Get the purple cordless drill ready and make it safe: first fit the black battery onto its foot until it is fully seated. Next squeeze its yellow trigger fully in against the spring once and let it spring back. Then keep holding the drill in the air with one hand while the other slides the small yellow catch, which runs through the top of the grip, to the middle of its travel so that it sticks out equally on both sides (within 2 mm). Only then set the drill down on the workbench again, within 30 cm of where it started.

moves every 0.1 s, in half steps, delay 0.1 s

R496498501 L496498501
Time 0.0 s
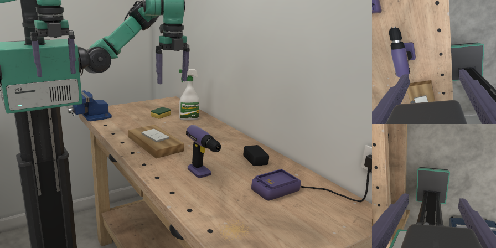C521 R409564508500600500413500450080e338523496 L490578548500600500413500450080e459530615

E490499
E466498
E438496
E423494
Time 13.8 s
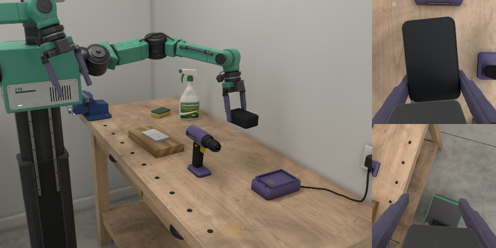C521 R425578509541591492436522427080e330532488 L550620591515597480417501445069e468558624

R552546507486470456500 L423476423504562501500
R550544509486470456500 L420490421504564501500
R551542511485470454500 L418498419505564503500
R551542511485470454500 L418500417505566503500
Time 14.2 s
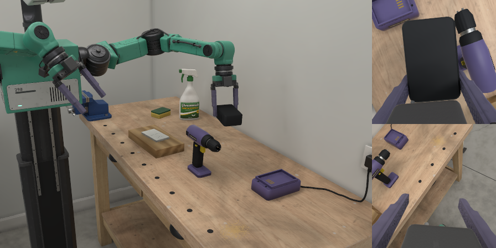C521 R437588511568573495462530413080e328541483 L534616575505598480401502486069e467557625

R549544513486470456500 L418500417503566504500
R547544514486470456500 L420498417500566502500
R547542512485470454500 L418498419496566503500
R545542512485470454500 L419496421497564505500
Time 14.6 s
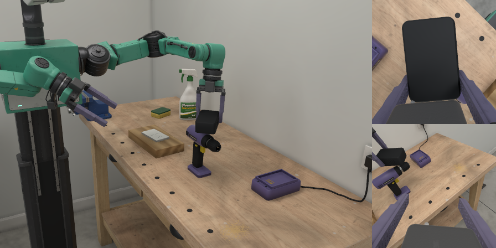C521 R447596513585552504488528405080e330557477 L520617560496599483404501528069e469559623

R543544514483470454500 L419496421495564505500
R543544514484470456500 L420498421495564505500
R543546512484470456500 L420498421493564505500
R541548511486472458500 L423496425493562505500
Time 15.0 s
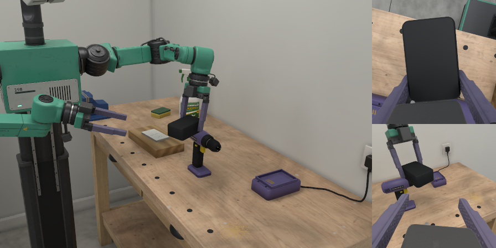C521 R457605516595524521517517403080e331588479 L504617543485598486428499569069e474566615

R532542506489478463500 L434496437495552505500
R521530506491484473500 L449496454497538505500
R509514504495492485500 L471496477496520503500
L489496494
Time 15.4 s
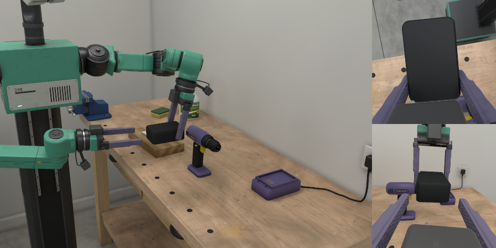C521 R465614518593501537537500407080e336615496 L490617528477597491462500592069e479575603

hold
R496498503 L496496503500500500500
hold
hold
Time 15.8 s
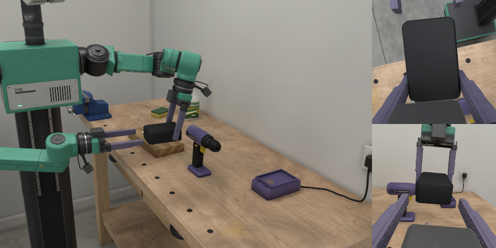C521 R465614518593500537537500407080e336615497 L489616528477597490463500593069e479575602

hold
R496496501
R494496501
hold
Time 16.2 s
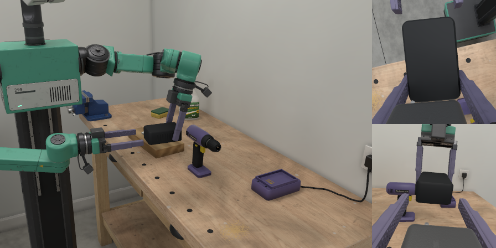C521 R465614518593500537537500407080e336615497 L489617528477597490462500593069e479575602

hold
hold
R507496505
R518496511
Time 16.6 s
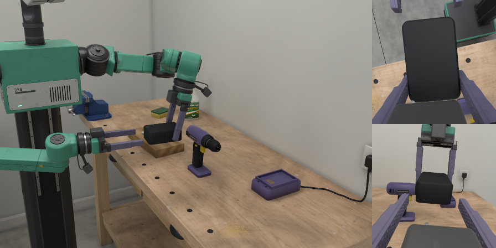C521 R466614518593500537537500407080e337615497 L489617528477597490462500593069e479575602

R530496517
R536496518
R540498519
R540498519
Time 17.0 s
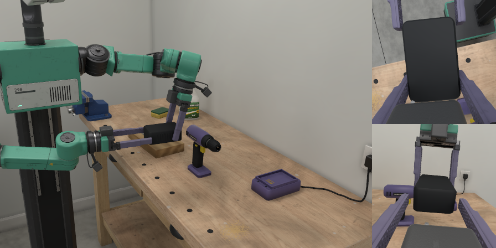C521 R474614522593500537537500407080e345615499 L489617528477597490462500593069e479575603

R538496519
R536496518
R531498515
R523498512
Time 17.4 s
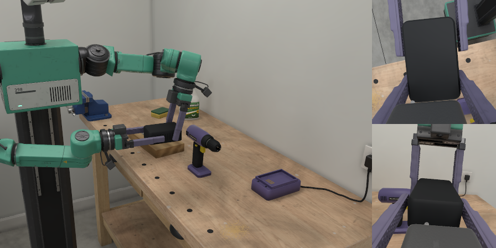C521 R482613525593500537537500407080e352615501 L489617528477597490462500593069e479575602

R509498506
hold
hold
R496496501500500498460
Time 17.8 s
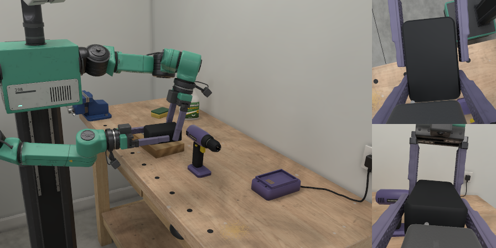C521 R484613526593500537537500407080e355614503 L489617528477597490462500593069e479575602

R496498501500498498460
R496498503500498500460
R496498503500500500490
R496498503500500500490
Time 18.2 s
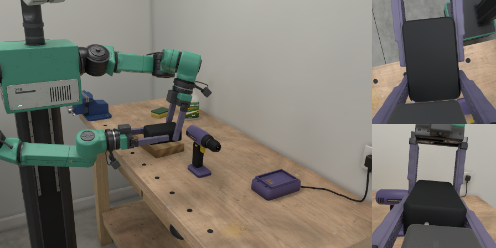C521 R484613526593500538538500407070e356614503 L489617528477597490462500593069e479575603

R494498503500500500490
hold
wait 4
L496496501500500500510
hold
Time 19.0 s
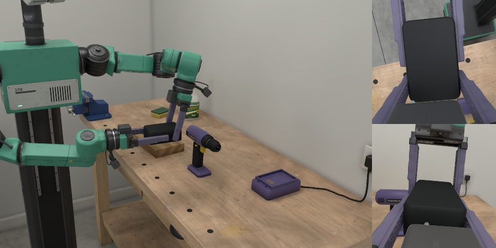C521 R484614526593500537537500407070e355614503 L489617528476597491463500593069e479575602

hold
R496496501
L500480502
L507444505
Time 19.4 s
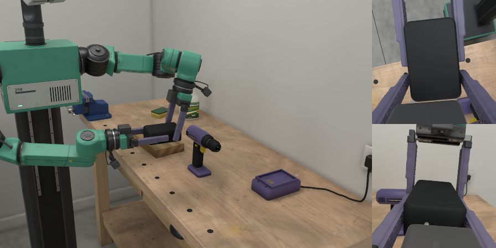C521 R484614526593500538538500407070e355614502 L490615528476597491463500593079e479575602

L512416508
L512406508e507478472
L507426507e506474477
L503464506
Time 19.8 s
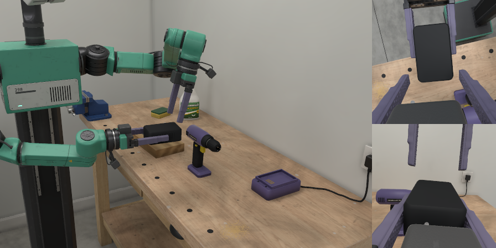C521 R484614526593500538538500407070e355614503 L493598529476597490463500593079e480571597

L496492503
hold
L496498501
L498500502500498500500
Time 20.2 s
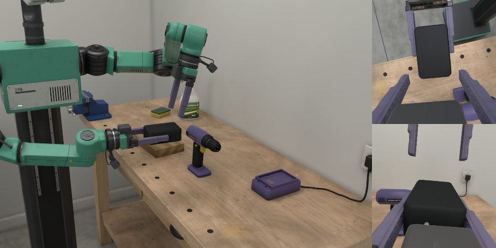C521 R484614526593500538538500407070e355614503 L493597529476597491463500593079e480571597

R496496501 L502508510502486502500
L511524524505468505500
L522540541509446506500
L533550559514426508500
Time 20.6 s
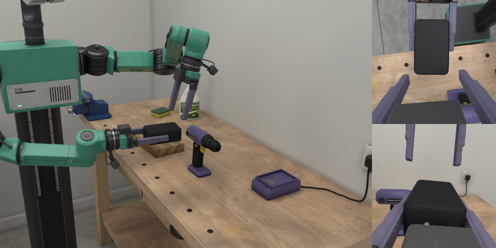C521 R484614526593500538538500407070e355614503 L496602534476596489443495582079e479571603

L538554574519412505500
L542552586523402502500
Re504500501 L543542592524398498500e467450563
L541530592525400493500e465436551
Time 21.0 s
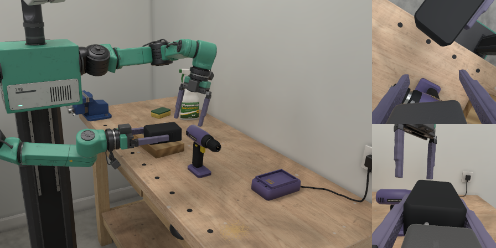C521 R484614526593500538538500407070e355614503 L504613549480597488407485533079e475566615

L538516585524408487500e465426533
L534506573520420486500e467426518
L525500558518434487500e472436505
L518494541514452487500e481452497
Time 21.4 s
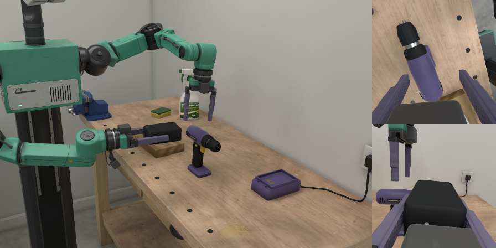C521 R484614526593500538538500407070e355614503 L513616567495600497407495463079e465547623

L511494526508472490500e487470496
L504496511503488495500e495486497
hold
hold
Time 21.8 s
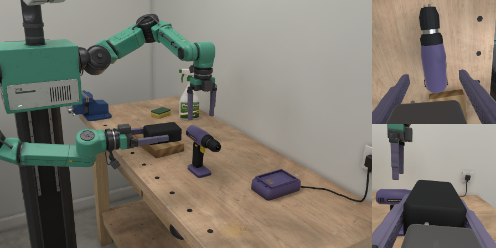C521 R484614526593500537537500407070e355614503 L515616570500600500413500451079e463543623

hold
R496504501478500490500 L496516501
R496510501454500480500 L496536501
R498518500429500470500 L496552501500498500500
R498522500412500463500 L496560501
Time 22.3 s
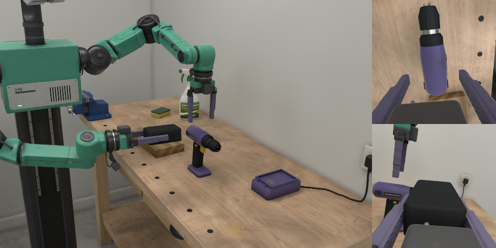C521 R484615526593500538537482409070e355615504 L515620570500600500413500451079e464544623

R498528500405500460500 L496564503
R496526503403500461500 L496558503
R496526501403502461500 L496546501
R496526501403502461500 L496534501500500498460
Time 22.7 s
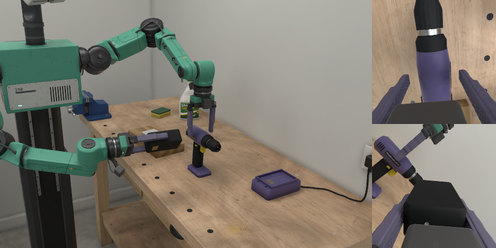C521 R485621526592500538523421443070e356619511 L515633570499600500413500450079e467547621

R496526501403500459500 L496518501500500498460
R496526503403500459500 L496502501500500498460
R496526503403500461500 L498498500500500498490
R498526500403500461500e509502517 L498498500500500500490
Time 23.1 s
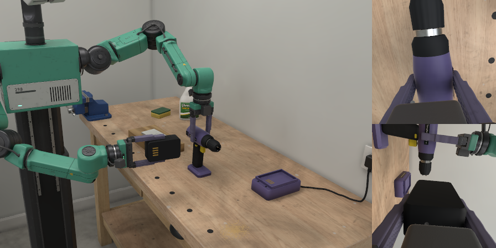C521 R484627526593500538496401511070e358622518 L515638570500600500413500450053e468549621

R498526498403500459500e509498504 L498498500500500498490
R498526500403500459500e506496501
R498526500403500461500e506496499
R496524503406500462500e506496499
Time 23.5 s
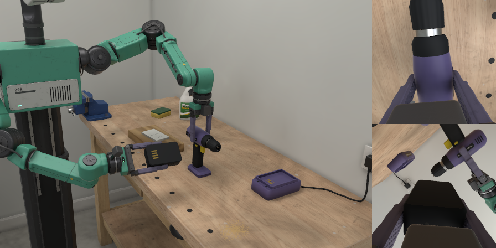C521 R485634526593500538471437572070e359622520 L515638570500600500413500450053e468549621

R496520501421500468500e506496497
R496514501440500474500e506496497
R498506500465500486500
R498500500
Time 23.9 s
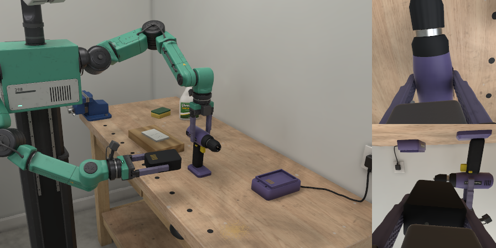C521 R484639526593500538462494592070e360622519 L515638570500600500413500450053e468549621

R496496501498500498500
R496496501
hold
L496494501
L496474501
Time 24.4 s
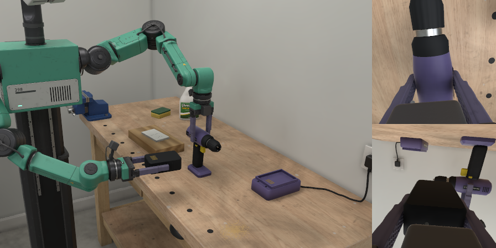C521 R485639526593500538462500593070e360621519 L515638570500600500413500450053e468549621

L496448501
L498414498498502498500
L491390496498508500500
L483388487500526498500
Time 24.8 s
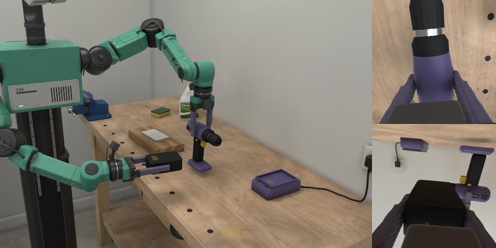C521 R485639526593500538462500593070e360622519 L515627570499600500413499451053e465545623

L477404476500544498500
L473428466498558498500
L473444462498566498500
L470452461498568498500e513512492
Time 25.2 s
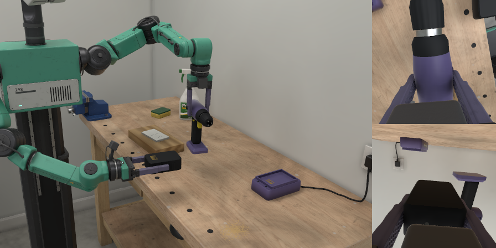C521 R485639526593500538462500593070e360622519 L511610564500600501401500484053e465546623

L468454461498568500500e516516489
L467454463498568500500e520524486
L465454462498568500500e521530484
L463458456498566498500e520518476
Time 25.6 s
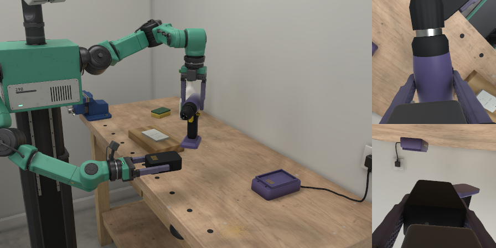C521 R485639526593500538462500593070e360621520 L505601556500600501406499535053e469550620

L458464449498564500500e515496471
L450474436498560500500e511472459
L441484423496556501500e504454453
L436492416496552501500e498444443
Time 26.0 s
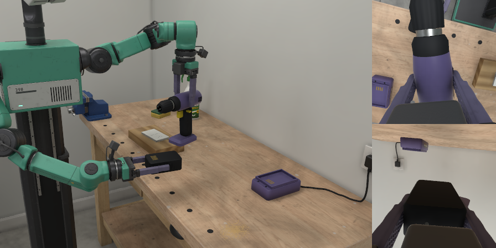C521 R485639526593500538462500593070e360622520 L497596544500600501432499573053e471545612

L434494417498546498500e499452439
L443494431498536498500
L456496449498528500500
L477494474
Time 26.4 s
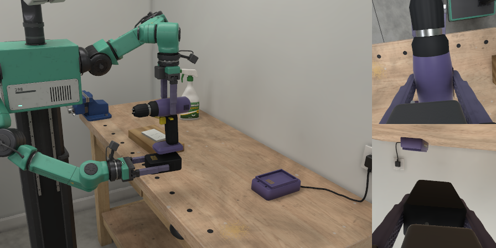C521 R485639526593500538462500593070e360621520 L486597529500600501456500590053e471538603

L491492494498504500500
hold
L496490503498500500500
hold
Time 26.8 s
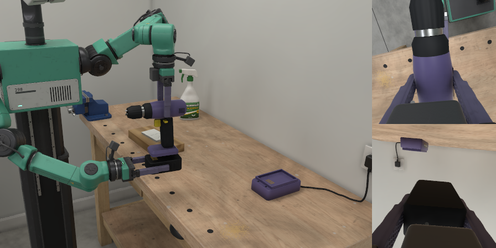C521 R485639526593500538462500593070e360621520 L484597526500600500463500593053e470536600

hold
hold
hold
L492492503
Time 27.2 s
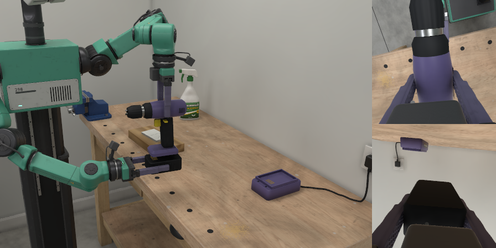C521 R485639526593500538462500593070e360621520 L484597525500600500463500593053e470536600

hold
hold
hold
L496500501
L496506501500498500500
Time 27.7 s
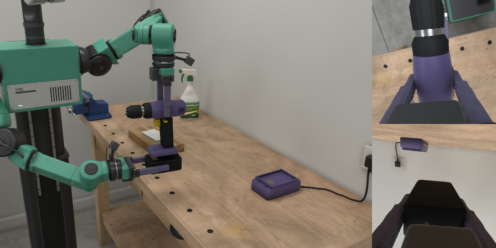C521 R485639526593500538462500593070e360621520 L484597526500600500462500593053e470536600

L496510503
L494508503
L494506503
L494506503
